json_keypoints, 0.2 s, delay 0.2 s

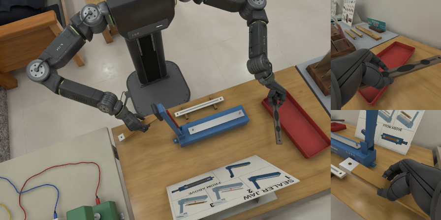R 487 -163 79, -6 52 -85, 99 11 -1, 23, tips 13 22 104, 19 57 105, 4 57 105, -9 36 47, -17 32 45. L 637 392 103, 56 -26 -78, -42 -91 1, 7, tips 13 -27 104, 12 -55 105, 5 -38 52, -8 -35 47, -18 -35 42. Base. Camera 902 -135 1068, -40 7 -91, 35 93 -8
{"right": {"points": [495.0, -226.3, 180.6, 466.3, -165.6, 78.9, 508.7, -161.0, 78.6], "thumb": [12.5, 21.6, 104.2], "index": [19.1, 56.8, 105.4], "middle": [4.1, 56.8, 105.4], "ring": [-8.7, 36.0, 47.3], "little": [-16.9, 31.7, 45.4]}, "left": {"points": [569.6, 424.2, 197.1, 631.2, 380.2, 103.0, 642.5, 404.8, 102.8], "thumb": [12.6, -26.9, 103.9], "index": [12.4, -55.2, 105.3], "middle": [5.5, -38.0, 52.4], "ring": [-8.1, -35.3, 47.3], "little": [-18.2, -35.3, 42.4]}, "base": [0.0, 0.0, 0.000]}

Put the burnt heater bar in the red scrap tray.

{"right": {"points": [495.0, -226.4, 180.8, 473.6, -165.0, 79.0, 501.3, -161.9, 78.9], "thumb": [17.7, 58.6, 86.1], "index": [17.1, 35.3, 97.3], "middle": [4.2, 38.6, 97.1], "ring": [-9.0, 35.2, 46.7], "little": [-16.2, 31.8, 45.8]}, "left": {"points": [585.1, 447.6, 186.1, 658.6, 433.0, 91.8, 659.7, 452.9, 91.7], "thumb": [15.5, -51.8, 93.0], "index": [17.4, -29.2, 94.3], "ring": [-8.2, -35.5, 47.2], "little": [-18.0, -35.4, 42.3]}, "base": [-0.1, 0.1, 0.000]}
